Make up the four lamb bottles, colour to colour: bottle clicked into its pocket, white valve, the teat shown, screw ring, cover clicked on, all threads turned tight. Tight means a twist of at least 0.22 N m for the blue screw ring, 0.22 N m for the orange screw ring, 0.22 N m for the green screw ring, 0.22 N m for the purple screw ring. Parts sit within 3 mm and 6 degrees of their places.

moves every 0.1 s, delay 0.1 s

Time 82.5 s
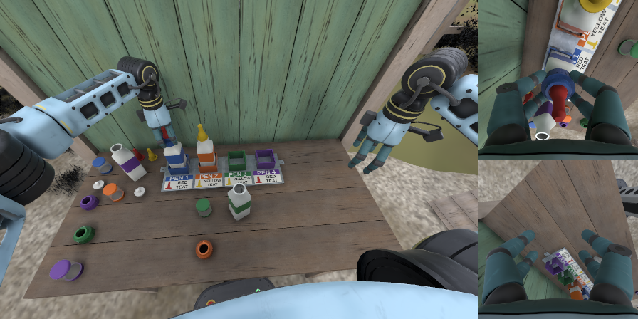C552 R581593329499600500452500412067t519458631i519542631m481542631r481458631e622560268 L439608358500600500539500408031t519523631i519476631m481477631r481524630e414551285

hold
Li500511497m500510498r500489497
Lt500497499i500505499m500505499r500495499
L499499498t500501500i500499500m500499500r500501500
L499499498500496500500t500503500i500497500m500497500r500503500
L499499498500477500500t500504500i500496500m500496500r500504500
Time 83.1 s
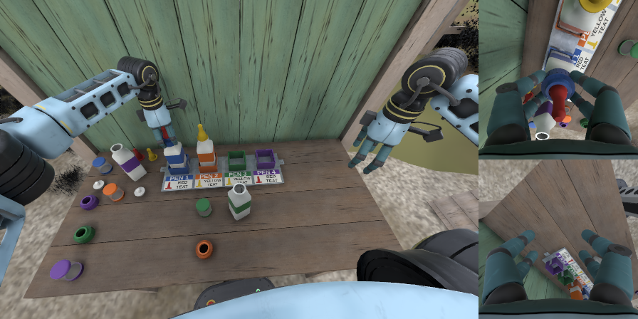C552 R581593329499600500452500412067t519458631i519542631m481542631r481458631e622560268 L439608358500600500540500408034t519525631i519474631m481475631r481525631e414551285

L499500499500454500500t500506500i500494500m500494500r500506500
L499499499500437500500i500496500r500504500
L500499499500430500500m500497500
L500499498500428500500
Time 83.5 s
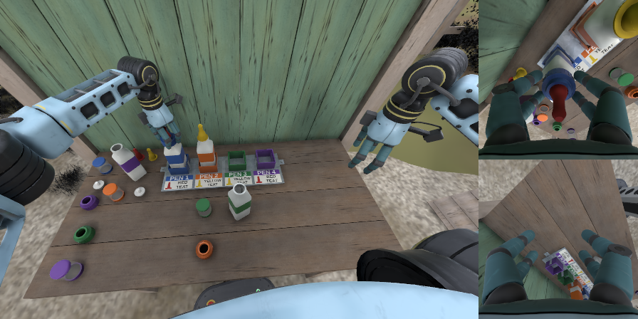C552 R581593329499600500452500412067t519458631i519542631m481542631r481458631e622560268 L439608358500600500580500440045t519530631i519469631m481470631r481530631e414551285

L500500498500427500500
L499500498500427500500
L499500498500427500500e501497501
L499499499500427500500
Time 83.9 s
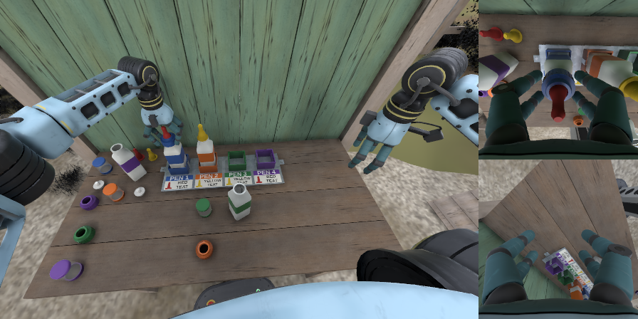C552 R581593329499600500452500412067t519458631i519542631m481542631r481458631e622560268 L439608358500600500598500520045t519531631i519469631m481469631r481530631e414551285

L499499499500427500500
L499499498500427500500
L500500498500427500500
L500500498500427500500
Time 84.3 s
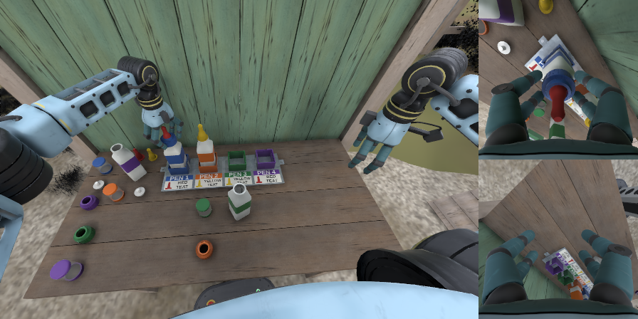C552 R581593329499600500452500412067t519458631i519542631m481542631r481458631e622560268 L439608358500600500549500587045t519531631i519469631m481469631r481530631e414550285

L499500498500427500500
L499500498500427500500
L499499499500427500500
L499499499500427500500
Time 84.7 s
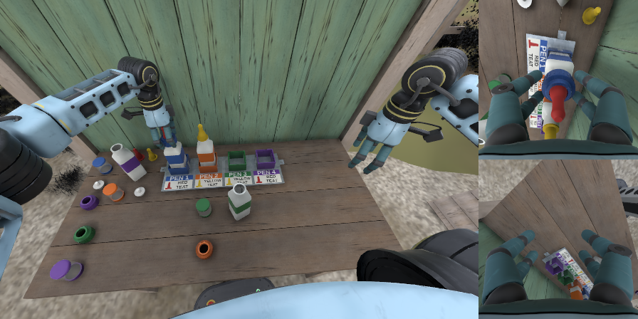C552 R581593329499600500452500412067t519458631i519542631m481542631r481458631e622560268 L439608358500600500457500590045t519531631i519469631m481469631r481530631e414550285

L500499499500427499500
L500500498500427499500
L499500498500427500500
L499500498500427500500
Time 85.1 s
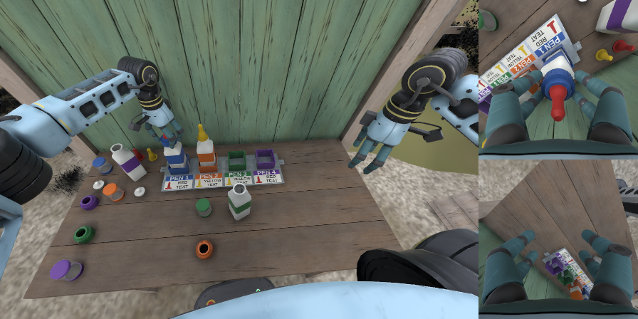C552 R581593329499600500452500412067t519458631i519542631m481542631r481458631e622560268 L439608358500600500407500537045t519531631i519469631m481469631r481530631e414550285

L499499499500431500500
L499499499500451500500
L499499498500473499500
hold
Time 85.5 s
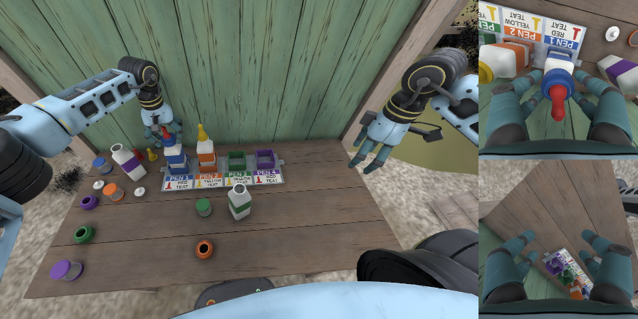C552 R581593329499600500452500412067t519458631i519542631m481542631r481458631e622560268 L439608358500600500405500468045t519531631i519469631m481469631r481530631e415550285

hold
L499500499500500500500
hold
hold
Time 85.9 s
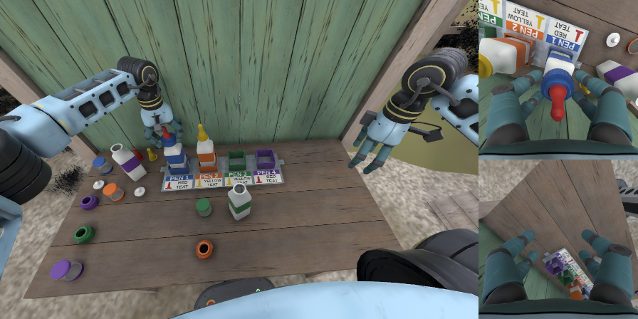C552 R581593329499600500452500412067t519458631i519542631m481542631r481458631e622560268 L439608358500600500407500463045t519531631i519469631m481469631r481530631e414550285

L500499498
Lt500490500i500510500m500510500r500490500
L499500498t500497500i500506499m500505500r500495500
Lt500497500i500504500
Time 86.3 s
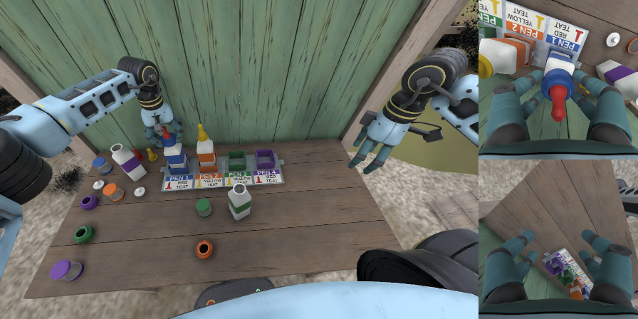C552 R581593329499600500452500412067t519458631i519542631m481542631r481458631e622560268 L439608358500600500407500464037t519526631i519473631m481473631r481526631e414550285

Lt500496500r500501500
Li500501500
Lt500496500
L500500499500513500500t500499499i500506498m500505499r500495499
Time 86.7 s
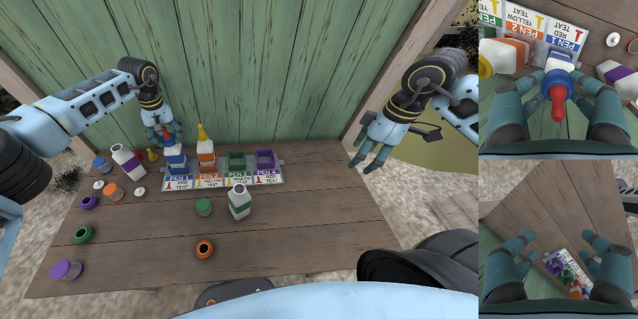C552 R581593329499600500452500412067t519458631i519542631m481542631r481458631e622560268 L439608358500600500407500464034t519524631i519473631m481474631r481526631e414550285

L500500499500535500500t500496498i500511497m500511497r500490498
L500500499500556500500i500511497
L499500498501567500500t500495499i500511498m500509498r500491498
L499500498501571500500t500494499i500511498m500510498r500490498
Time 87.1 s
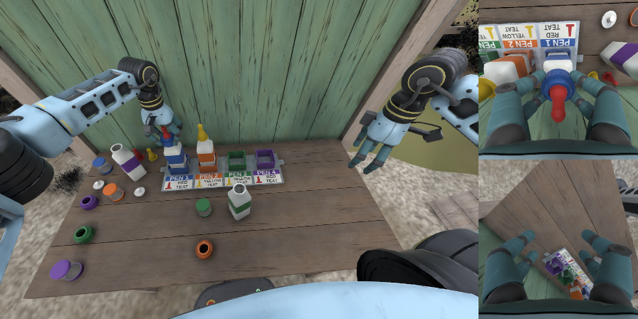C552 R581593329499600500452500412067t519458631i519542631m481542631r481458631e622560268 L439609358500600500400500505032t519523630i519475631m481476630r481525631e415550285

L499500498501573500500t500493498i500513497m500511497r500488497
L499500498500573500500
L499500498500573500500m500511497
L499500498500573500500
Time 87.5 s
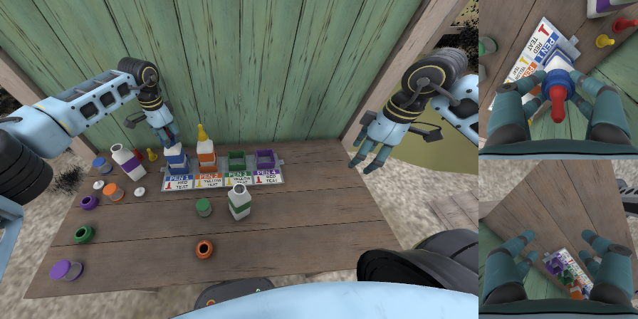C552 R581593329499600500452500412067t519458631i519542631m481542631r481458631e622560268 L439609358501600500446500584031t519523630i519476631m481476630r481525631e414551285

L499500498501573500500
L499500498501573500500
L499500498501573500500
L499500498501573500500
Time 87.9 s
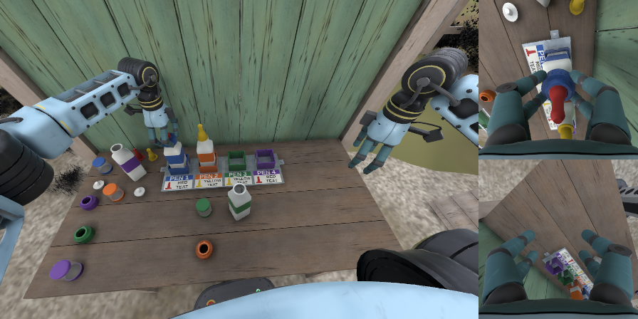C552 R581593329499600500452500412067t519458631i519542631m481542631r481458631e622560268 L439609358501600500517500599031t519523630i519476631m481477630r481525631e414551285

L499500499501573500500
L499500499501573500500
L499500498501573500500
L499500498500573500500
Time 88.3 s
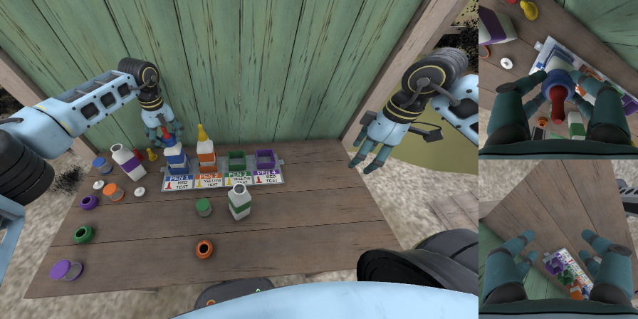C552 R581593329499600500452500412067t519458631i519542631m481542631r481458631e622560268 L439609358501600500585500552031t519523630i519476631m481477630r481525631e414551285

L499500498500573500500
L499500498500573500500
L499500498501573500500
L499500498501573500500
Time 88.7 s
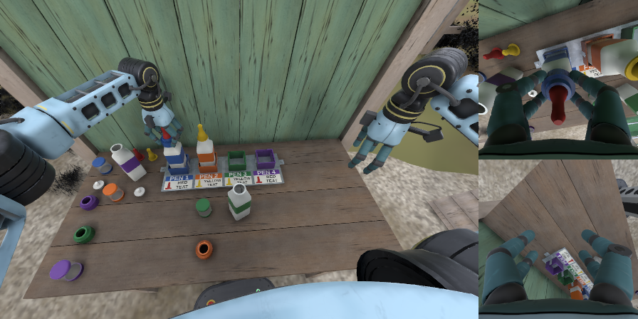C552 R581593329499600500452500412067t519458631i519542631m481542631r481458631e622560268 L439609358500600500596500471031t519523630i519476631m481477630r481525631e414551285

L499500498501573500500
L499500498500561500500
L499500498500538500500
hold
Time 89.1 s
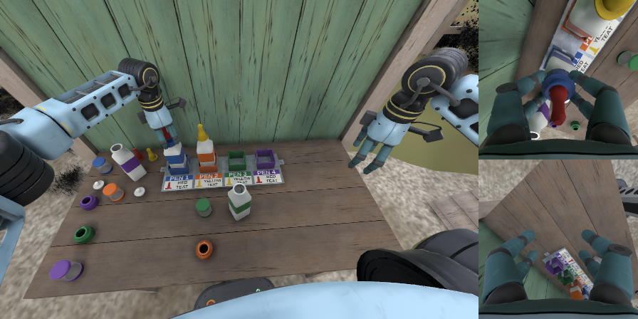C552 R581593329499600500452500412067t519458631i519542631m481542631r481458631e622560268 L439609358500600500548500412031t519523630i519476631m481477630r481525631e414551285

hold
Lr501487496
hold
Lt499495499i500510497m500508498r500490497
L499499498t500498499i500503499m500503499r500497499
L499498498t500501500i500499500m500499500r500501500
Lt500503500i500497500m500497500r500503500
L499498499500496500500t500505500i500496500m500495500r500505500
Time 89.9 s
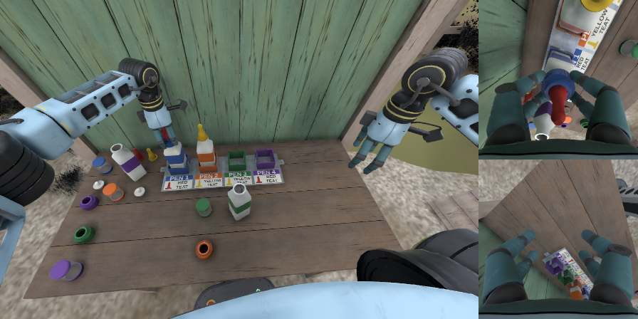C552 R581593329499600500452500412067t519458631i519542631m481542631r481458631e622560268 L439609358500600500540500408033t519524630i519474631m481475630r481525631e414551285

L499499499500477500500t500506500i500495500m500494500r500506500
L499499499500454500500r500504500
L500500498500437499500t499503501i500498500
L500500498500430499500
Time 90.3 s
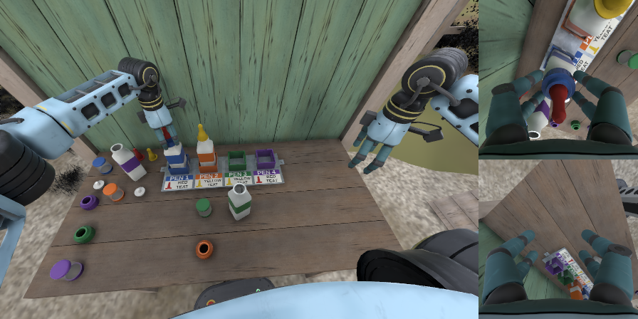C552 R581593329499600500452500412067t519458631i519542631m481542631r481458631e622560268 L439609358500600500559500419044t519530630i519470631m481470631r481531631e415551285

L500500498500428500500
L499499499500427500500
L499499499500427500500e502496501
L499499499500427500500
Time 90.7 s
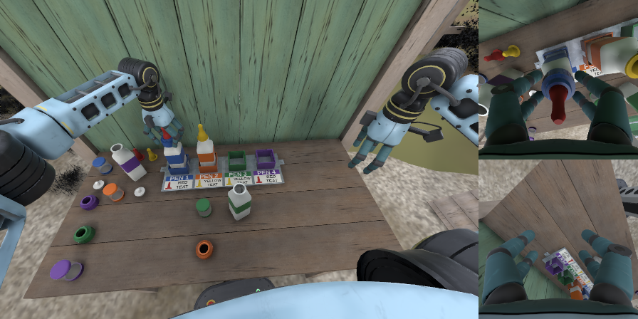C552 R581593329499600500452500412067t519458631i519542631m481542631r481458631e622560268 L439609358500600500599500489046t518531631i519469631m481469630r481531631e414552285

L499499498500427500500m500500501
L500499498500427500500
L500500498500427500500
L499500498500427500500
